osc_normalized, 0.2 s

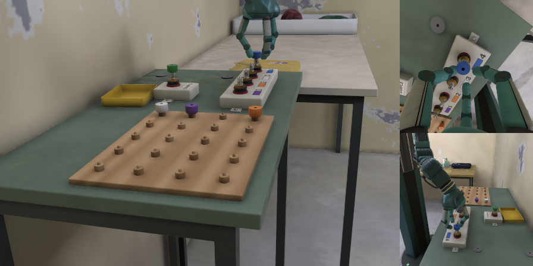R 474 -291 85, 0 1 -100, -96 -26 -1, 34, tips 0 -27 153, 20 12 152, -22 13 152. Base. Camera -67 785 292, 54 -77 -34, -83 -56 -4

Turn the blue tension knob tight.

[0.010, -0.091, 0.000, -0.005, 0.001, -0.014, 0.54, 0.000, 0.000, 0.000, 0.014, 0.008, -0.001, 0.000, 0.000, 0.000, 0.000, 0.000, 0.002]
